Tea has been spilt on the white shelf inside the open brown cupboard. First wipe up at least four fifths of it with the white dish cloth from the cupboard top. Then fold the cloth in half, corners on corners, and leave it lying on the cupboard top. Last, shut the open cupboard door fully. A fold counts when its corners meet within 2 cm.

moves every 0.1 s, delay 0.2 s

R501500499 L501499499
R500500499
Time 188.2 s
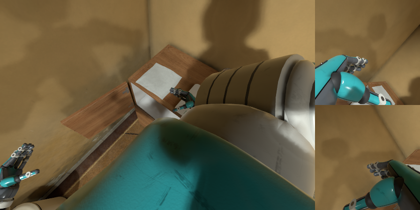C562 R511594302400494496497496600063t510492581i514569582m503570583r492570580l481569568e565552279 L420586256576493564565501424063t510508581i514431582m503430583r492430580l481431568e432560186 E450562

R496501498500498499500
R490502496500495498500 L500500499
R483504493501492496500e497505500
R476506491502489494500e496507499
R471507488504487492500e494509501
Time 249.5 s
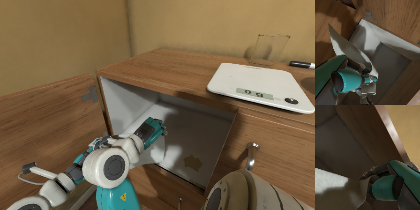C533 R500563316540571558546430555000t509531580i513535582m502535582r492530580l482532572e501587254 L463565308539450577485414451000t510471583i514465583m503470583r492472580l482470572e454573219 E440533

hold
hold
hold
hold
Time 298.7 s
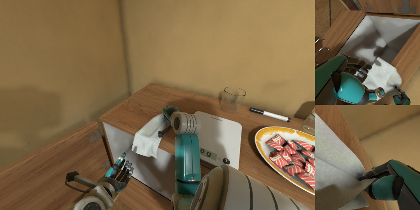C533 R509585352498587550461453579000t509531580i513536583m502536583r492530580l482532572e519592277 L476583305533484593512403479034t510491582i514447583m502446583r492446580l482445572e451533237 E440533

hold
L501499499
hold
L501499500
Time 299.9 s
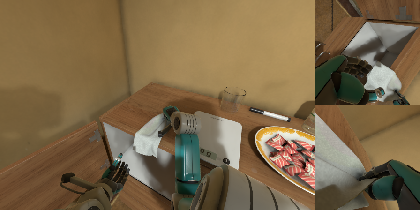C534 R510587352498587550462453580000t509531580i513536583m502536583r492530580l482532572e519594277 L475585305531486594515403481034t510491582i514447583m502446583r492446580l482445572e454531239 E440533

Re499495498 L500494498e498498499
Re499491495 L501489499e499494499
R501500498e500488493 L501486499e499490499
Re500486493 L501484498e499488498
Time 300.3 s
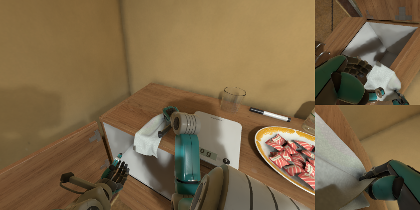C534 R510587352498586550462453580000t509531580i513536583m502536583r492530580l482532572e518593276 L475584305531486594515403481034t510491582i514447583m502446583r492446580l482445572e454531239 E440533

Re500483492 L500482498e499486498
Re500482493 L500480499e499485498
Re501481493 L500480499e499485498
Re501481495 L501480498e499485498
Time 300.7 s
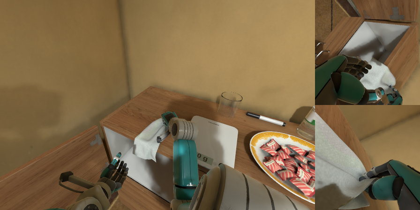C534 R511585353497586550461453579000t509531580i513536583m502536583r492530580l482532572e522586274 L478576306530486594516403481034t510491582i514447583m502446583r492446580l482445572e457524238 E440533

Re500482496 L501482498e499486498
Re500485497 L501484499e499489498
R500498499e500488499 L500487499e499491499
Re500492500 L500491498
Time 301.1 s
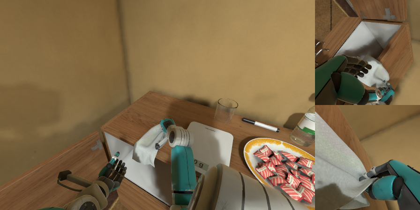C533 R506597350497586550461453579000t509531580i513536583m502536583r492530580l482532572e517590268 L472580303530486594516403481034t510491582i514447583m502446583r492446580l482445572e451528234 E440533

L500495498
hold
hold
hold
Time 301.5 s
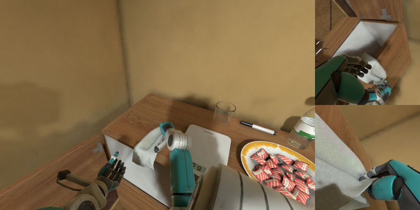C533 R507604354498587550462453580000t509531580i513536583m502536583r492530580l482532572e517593271 L472583307532486594515403481034t510491582i514447583m502446583r492446580l482445572e450532238 E440533

R501500499
R501501499
R502500502
R504500504
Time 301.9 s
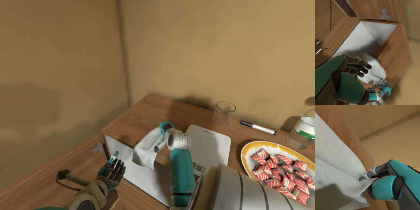C533 R507604354498587550462453580000t509531580i513536583m502536583r492530580l482532572e517593271 L472583307532486594515403481034t510491582i514447583m502446583r492446580l482445572e450531238 E440533

R504500506500501501500
R504500506
R504499506500501500500
R504499506
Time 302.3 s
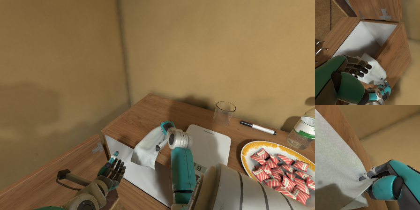C533 R508604356498586550463453580000t509531580i513536583m502536583r492530580l482532572e518593273 L472583307532486594515403481034t510491582i514447583m502446583r492446580l482445572e450531238 E440533

hold
hold
hold
hold
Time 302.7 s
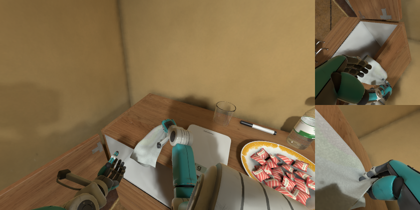C533 R509604358498587550464453580000t509531580i513536583m502536583r492530580l482532572e518592275 L472583307532486594515403481034t510491582i514447583m502446583r492446580l482445572e450531238 E440533

hold
hold
hold
R501500500
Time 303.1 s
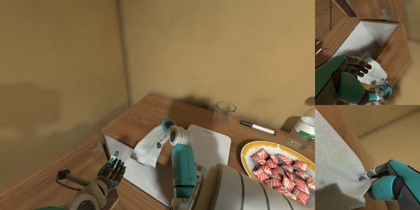C533 R509604358498587550464453580000t509531580i513536583m502536583r492530580l482532572e518592275 L472583307532486594515403481034t510491582i514447583m502446583r492446580l482445572e450531238 E440533

R502500504500501500500
R504499509
R505499512500501500500
R505500512501501500500
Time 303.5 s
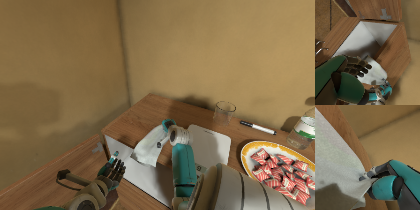C533 R509604359499587550464453580000t509531580i513536583m502536583r492530580l482532572e518592276 L472583307532486594515403480034t510491582i514447583m502446583r492446580l482445572e450531238 E440533

R505499511501501500500
R505499511
R505499511500501500500
R505499511
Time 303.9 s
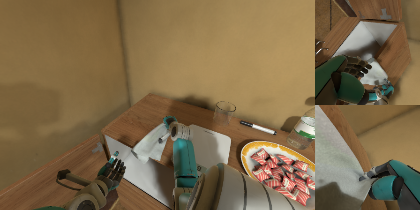C533 R511604364499586551465452581000t509531580i513536583m502536583r492530580l482532572e519590280 L472583307532486594515403481034t510491582i514447583m502446583r492446580l482445572e450531238 E440533

R505499511501502500500
R504499511
R504499511
R505499511500501500500
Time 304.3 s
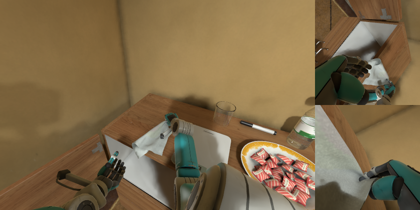C533 R513604370500586551466452581000t509531580i513536583m502536583r492530580l482532572e520588285 L472583307532486594515403481034t510491582i514447583m502446583r492446580l482445572e450531238 E440533

R505499511
R505499510501501500500
R503499506
hold
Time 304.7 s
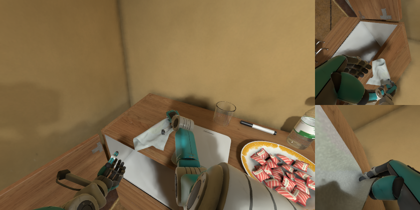C533 R515604375501586551468452582000t509531580i513536583m502536583r492530580l482532572e522585290 L472583307532486594515403481034t510491582i514447583m502446583r492446580l482445572e450531238 E440533

hold
hold
hold
hold
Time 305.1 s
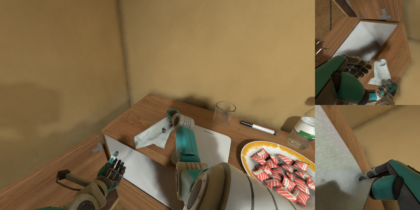C533 R516604377501586552468451581000t509531580i513536583m502536583r492530580l482532572e522583292 L472583307532486594515403481034t510491582i514447583m502446583r492446580l482445572e450531238 E440533

hold
hold
L502499499
L506499499501502499500
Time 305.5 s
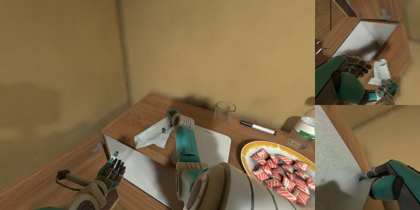C533 R516604377501586552468451581000t509531580i513536583m502536583r492530580l482532572e522583292 L472583307532486594515403481034t510491582i514447583m502446583r492446580l482445572e450531238 E440533

L513498499502504498500
L522496499504507497500e496513498
L531491499506510495500e494519498
L535486498509512494500e494520497
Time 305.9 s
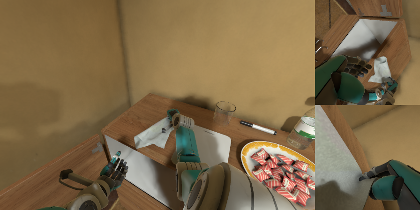C533 R516604377501586552468451581000t509531580i513536583m502536583r492530580l482532572e522583291 L475582307534484593513403479034t510491582i514447583m502446583r492446580l482445572e450532238 E440533

R500499498 L537479498513513493500e494524496
L536470498516512493500e494530494
L530461498520510493500e495534492
L519455498525506494500e497537490
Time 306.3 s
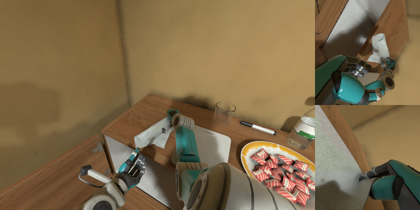C533 R516604377501586552468451581000t509531580i513536583m502536583r492530580l482532572e522584291 L489576307547470583500406465035t510491582i514447583m502446583r492446580l482445572e447540237 E440533

L504451497528501495500e499540487
L487449496530494497500e502542484
L468453494530486500500e505544481
L450463491528477503500e509545477
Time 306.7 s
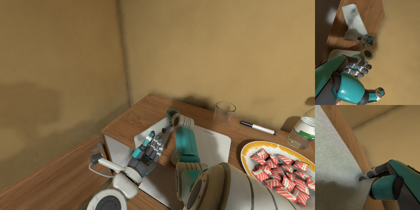C533 R516604377501586552468451581000t509531580i513536583m502536583r492530580l482532572e522583291 L497557306549440563488424437035t510491582i514447583m502446583r492446580l482445572e446555233 E440533

L435477486524469507500e514544473
L424493479518462511500e518542470
L418510472509457515500e522540467
L418527464500454518500e525536465
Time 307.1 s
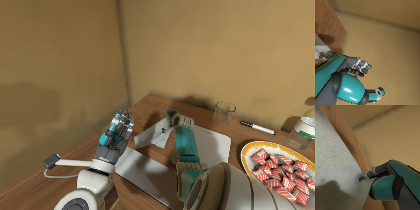C533 R516604377501586552468451581000t509531580i513536583m502536583r492530580l482532572e522583291 L477541303536420548516455412035t510491582i514447583m502446583r492446580l482445572e448572223 E440533

L422541456491453520500e528530463
L429553448482455522500e529524461
L438560440474457523500e530519461
L449563435467461523500e530513462
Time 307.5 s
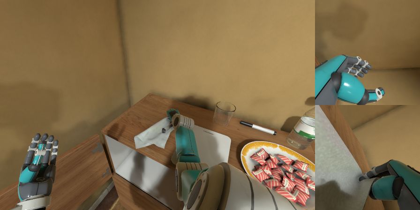C533 R516604377501586552468451581000t509531580i513536583m502536583r492530580l482532572e522583292 L442552290520426564576470442035t510491582i514447583m502446583r492446580l482445572e458588208 E440533

L460562431463466522500e529507463
L470558429460472520500e527503465
L478552429459477518500e525499468
L486545432460482516500
